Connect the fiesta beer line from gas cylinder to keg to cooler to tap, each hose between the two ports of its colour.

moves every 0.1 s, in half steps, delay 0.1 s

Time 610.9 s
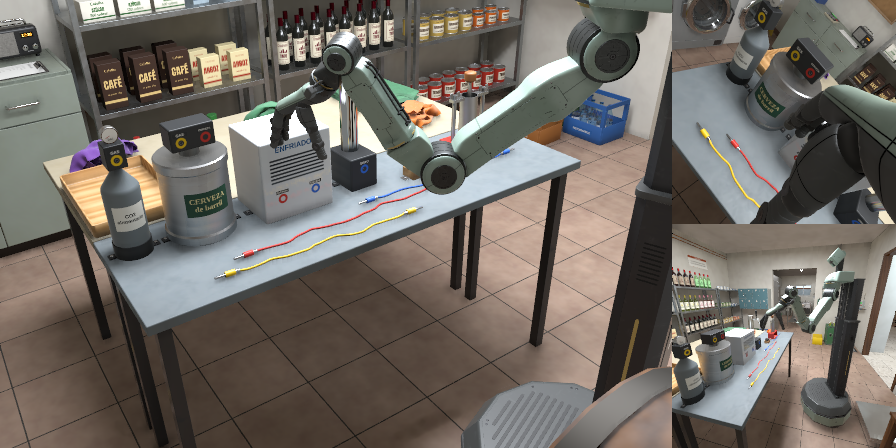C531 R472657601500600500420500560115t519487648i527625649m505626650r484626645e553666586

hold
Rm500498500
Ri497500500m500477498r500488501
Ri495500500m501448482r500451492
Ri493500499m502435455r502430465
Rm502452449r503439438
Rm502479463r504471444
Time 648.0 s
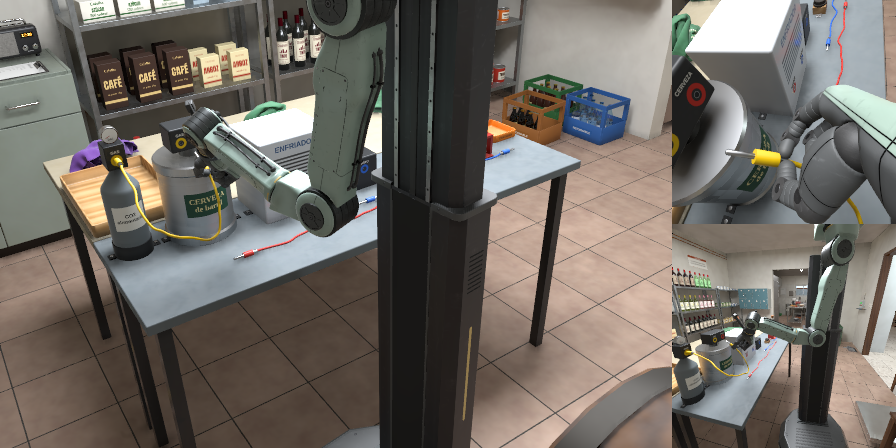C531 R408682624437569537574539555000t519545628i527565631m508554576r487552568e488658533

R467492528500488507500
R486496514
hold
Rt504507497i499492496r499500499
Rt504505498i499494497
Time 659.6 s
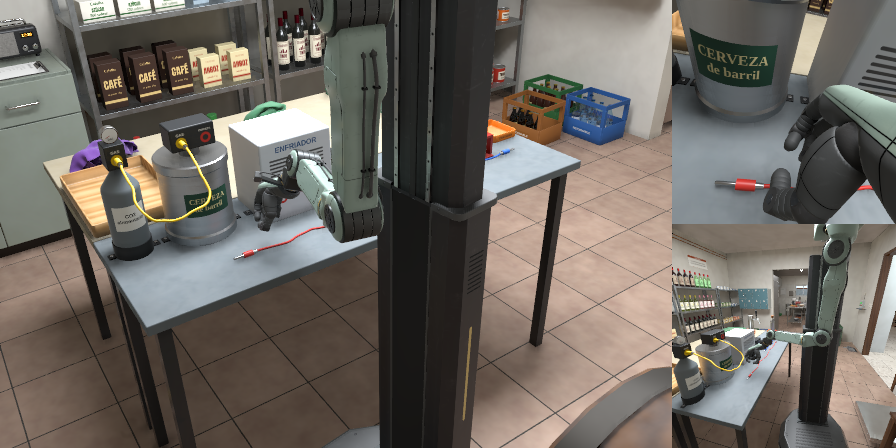C531 R441728626465592485467502594014t522533629i524580630m507552589r487548580e502660527

R493546493504492501500
R496520495
hold
hold
R487506494500502500500
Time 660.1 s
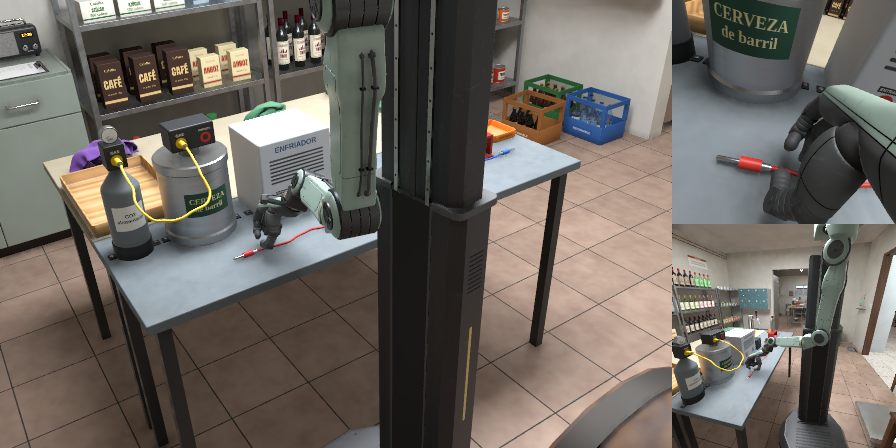C531 R440736625465593486461500592014t522533629i524580630m507552589r487548580e501660528

R476516489500504500500
R479524488
R490528493500502500500
R497524498
R500520500
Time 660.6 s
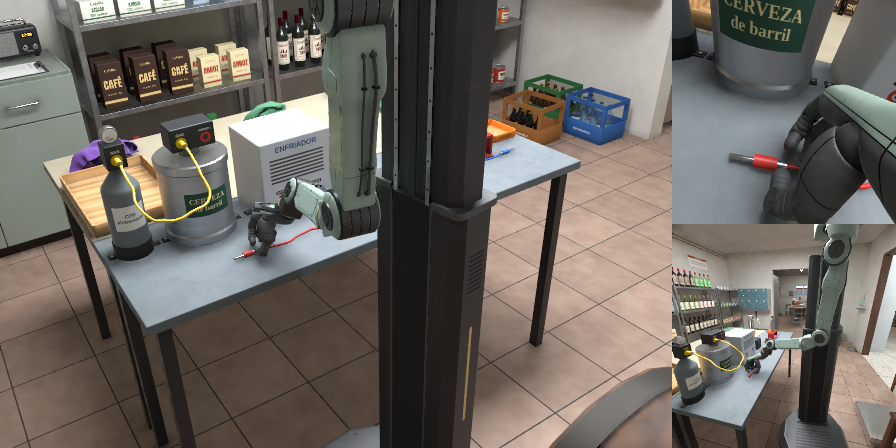C531 R436741622465593486463500593014t522533629i524580630m507552589r487548580e501660529

R502512501
R500504500
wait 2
Rt500501500i500499500
Rt500504500i500495500
hold
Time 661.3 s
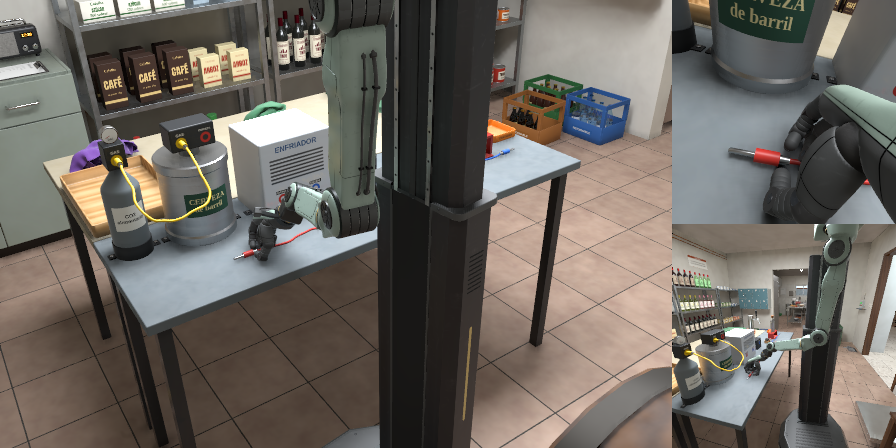C531 R436743623465593486463500593013t523534628i524579630m507552589r487548580e500660530

Ri500495500
Rt499502500i500495500
hold
Rt499502500i500495500
Rt500502500i501495500
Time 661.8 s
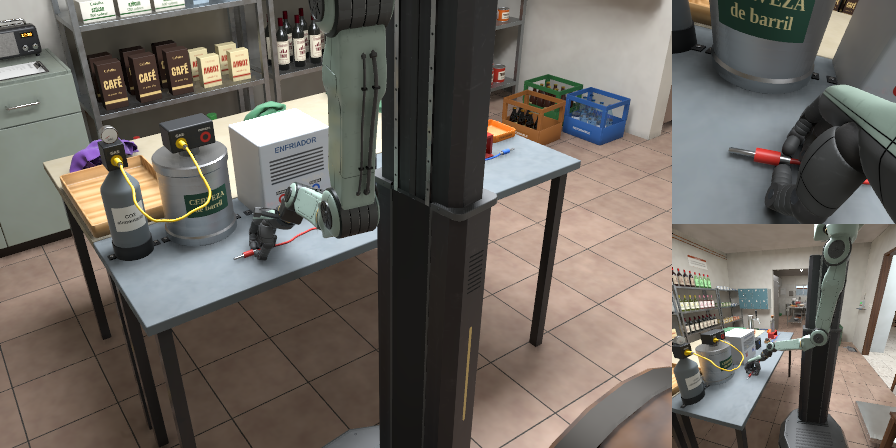C531 R436743623465593486463500593005t523538628i524572631m507552589r487548580e500660530

Rt500502500i501495500
Rt500503500i501495500
Rt500504501i501495500
Rt500502499i500498498
Rt501506497i501494496m501500497r500501497
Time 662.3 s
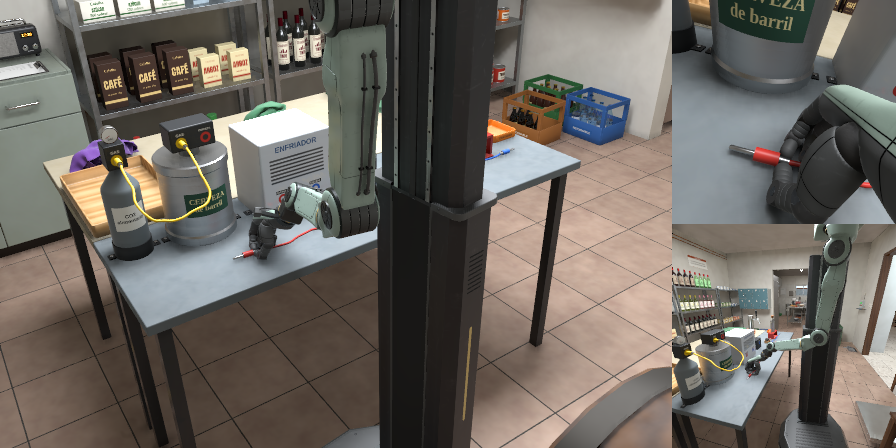C531 R436743623465593486463500593000t523541629i525566631m507552589r487548580e500660530

Rt501511494i502490493m501500496r500500496
R500498500t500508496i501493496
R500488500t500505498i500495498m500500496r500500497
R500474500500502500500m500500496r500500497
R500450500497504501500t501505498m500500496r500500497
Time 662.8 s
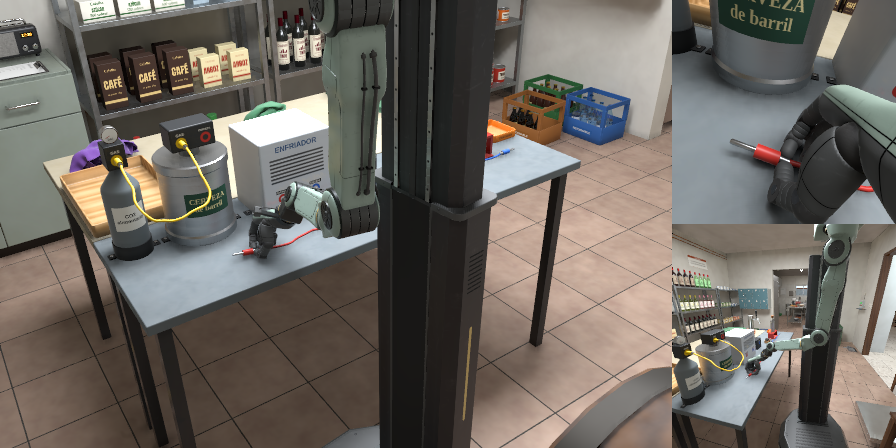C531 R436742622465593486464500593000t522542628i525565630m508552584r487548575e501660528

R498426499496506502500t501506498i501494498m500500496r500501497
R496408499496510502500m500500496r500501497
R493400500496512502500t501508497i501492497r500501497
R488400504492518504500t501510496i502491496m500500497r500501497
R487408505488524507500t501512495i502490495m500501497
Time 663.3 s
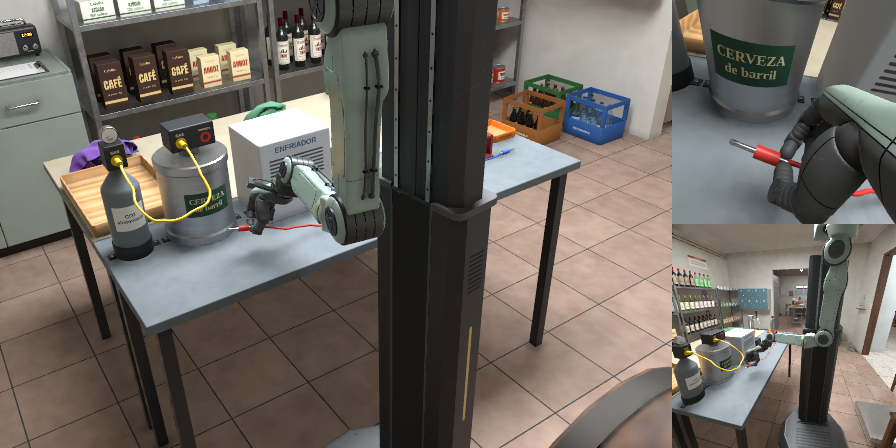C531 R434719623462591487473502596000t522541629i525565631m508553578r487549570e503660523

R487422505487530508500t501513494i502489494r500501498
R488436504487532508500t502515493i502487492m500501499r500502499
R489446505488532511500
R489454505488532511500r500501499
R489458505489534509500
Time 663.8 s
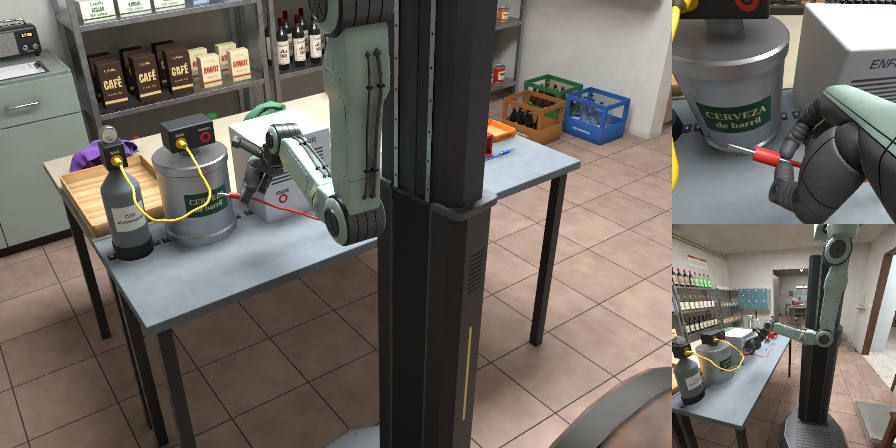C531 R431699624450586490501513599000t522543629i526564631m508554576r487552568e502660524

R489462505491534510500
R489466505492532512500
R488468507492532512500
R487470508492534512500
R486474510492534512500
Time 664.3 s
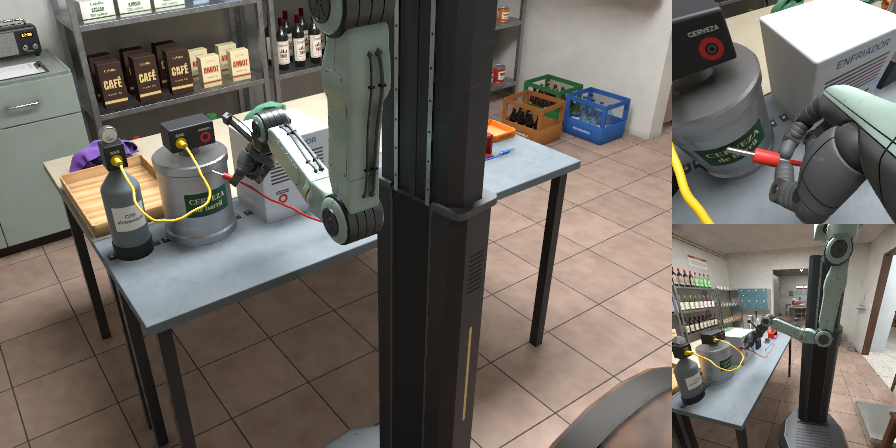C531 R427689626439580501531523592000t521543629i527564631m508554576r487552567e501660526

R486478510492534512500
R485478512494534513500
R484480513495532514500
R483484515497532512500
R480488518495534511500t503512494i501488493
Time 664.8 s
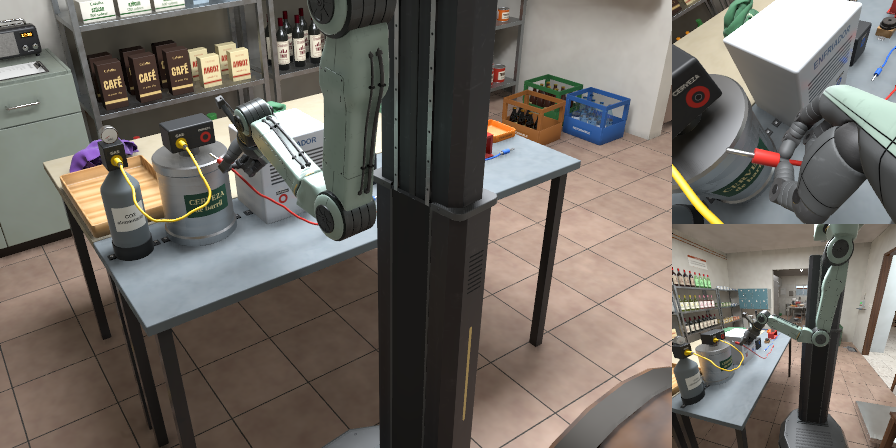C531 R423683630433572517555533577000t521543629i527564631m508554576r487552567e497660530

R478490522495534511500t502508496i500492496m500501499
R478494522498528511500t502506497i500493497
R481496521500520507500t502507497
R489498512499510504500
hold
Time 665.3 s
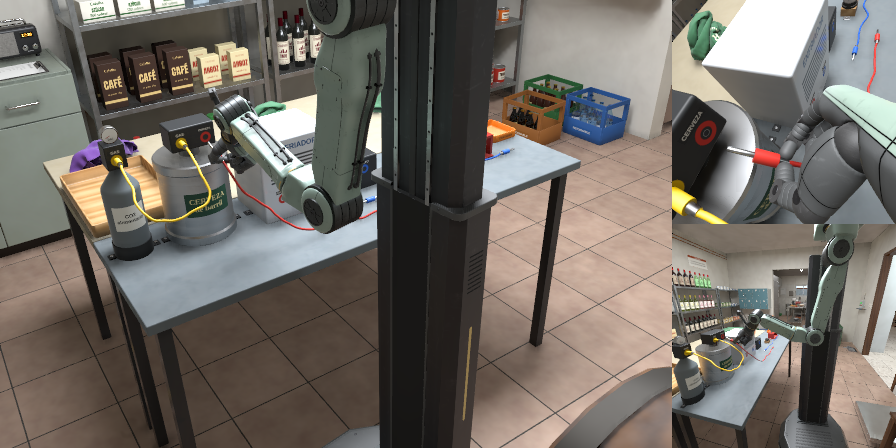C531 R418681637433566533570540559000t521542629i525564631m508555575r487552567e491659535

R500500500500500500500
hold
hold
hold
R497500515
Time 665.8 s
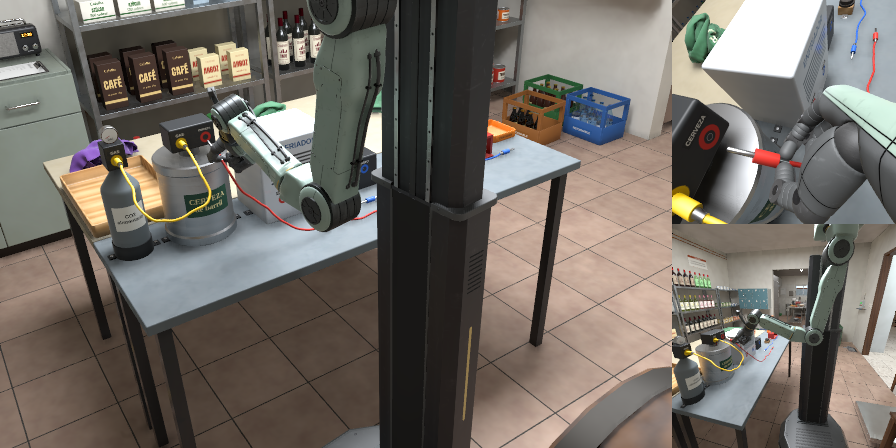C531 R417681637433566533570541559000t521542629i525564631m508555575r487552567e491659535

R494498530
R490494529
R489492519
R492498512
R496504507
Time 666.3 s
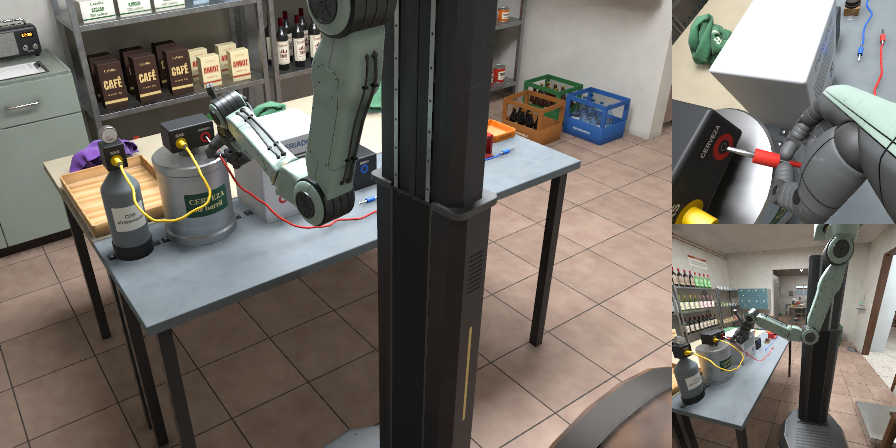C531 R415680643433566533569541559000t521542629i525564631m508555575r487552567e487657540

R498506506
R498506506
R497500505497500498500
R497490501493500496500
R499482494490502493500m500499501
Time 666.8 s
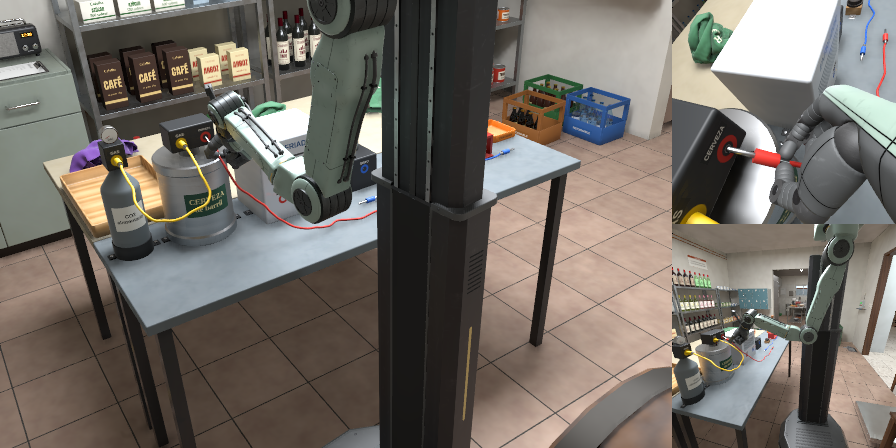C531 R414681644434568532570541559000t521542629i525564631m508555575r487552567e485656542

R501474488485502490500
R498468489482502488500t503509496i502492495
R496470492480500487500t503510495i502490494
R495474497482500488500t502512495i502489494
R494476498485500490500t502513494i502488493
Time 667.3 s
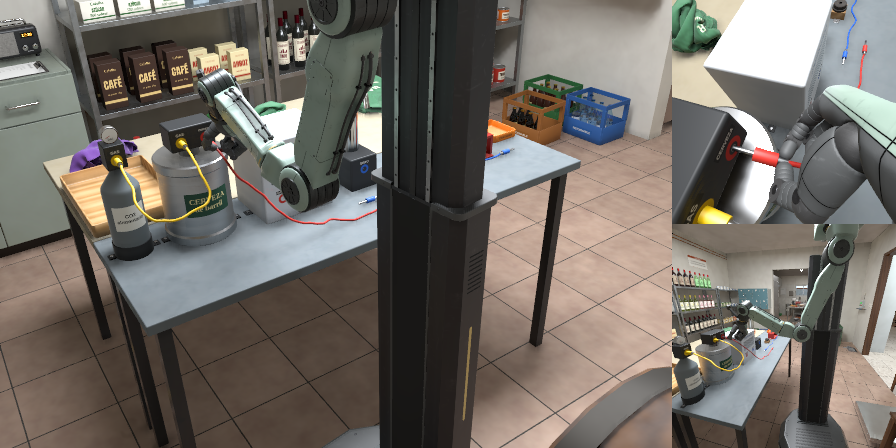C531 R415674641441578522575542551000t522542629i525565631m508554576r487552567e477652551

R496484499t502514493i503487492
Rt502515493i503485491
R499498497500500500500
hold
hold
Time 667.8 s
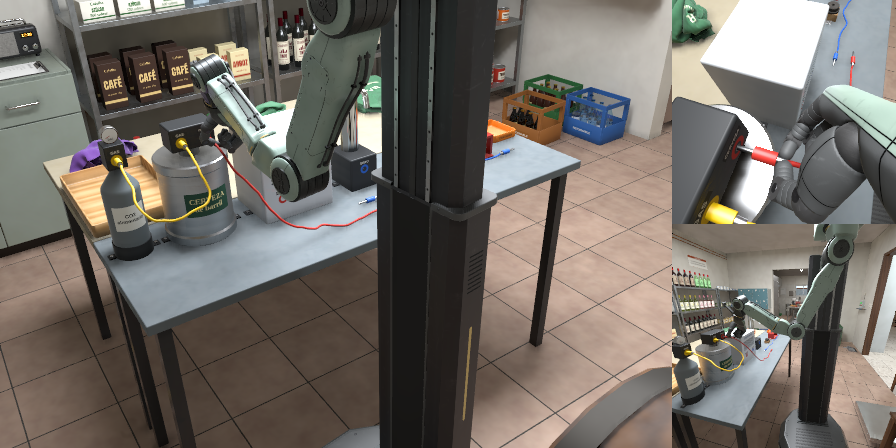C531 R414672641444581518577542548000t523544629i525565632m508554576r487552567e475651553

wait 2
R500498500
R499498502t501515491i502484490
R494498508i503484490
R488496514
R485494519
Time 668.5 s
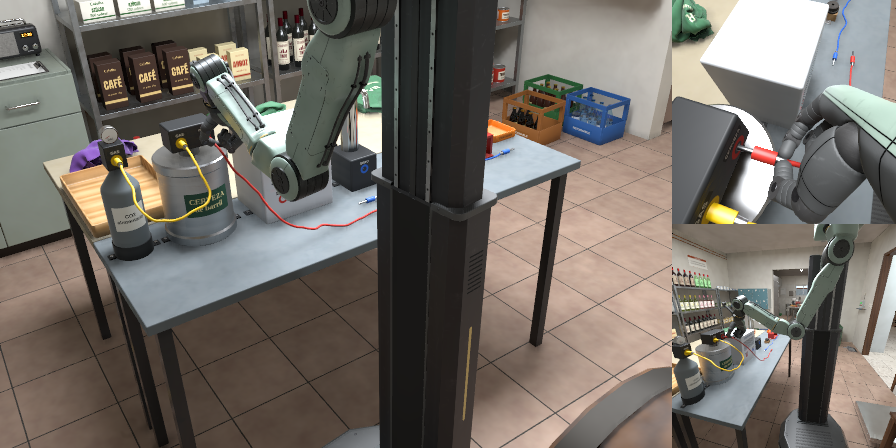C531 R414672642444581518577542548000t522544629i525565632m508554576r487552567e474650555

R484496520
R484494520
R479492524
R478498529
R478498529
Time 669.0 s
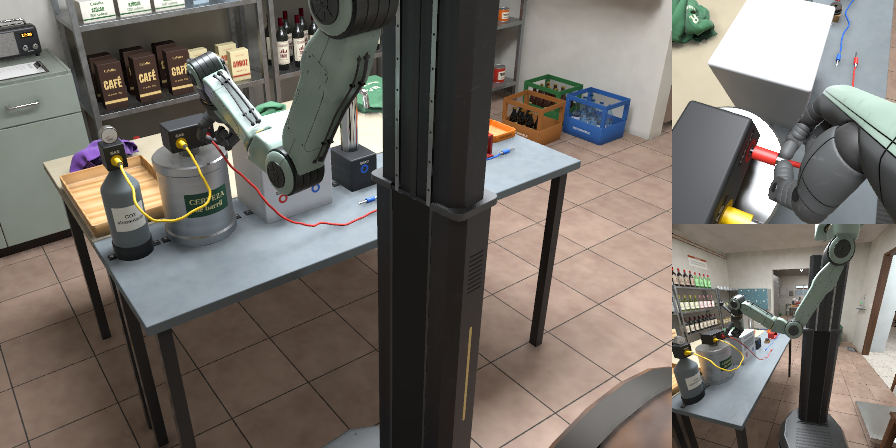C531 R411672645445581518577542548000t522544629i525565631m508554576r487552567e472648558

hold
hold
R485498519
R492498512
R497500505
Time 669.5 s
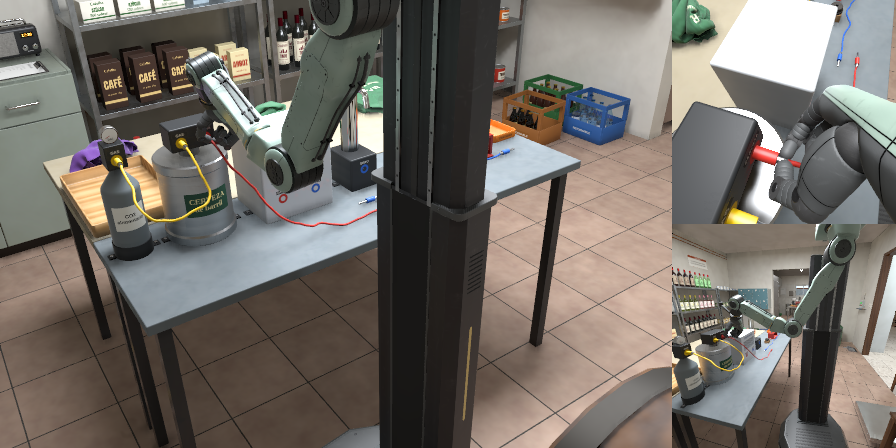C531 R411672645444581518577542548000t522544629i525565631m508554576r487552567e472648557

R500502500
R503502499
hold
hold
Rt502515492
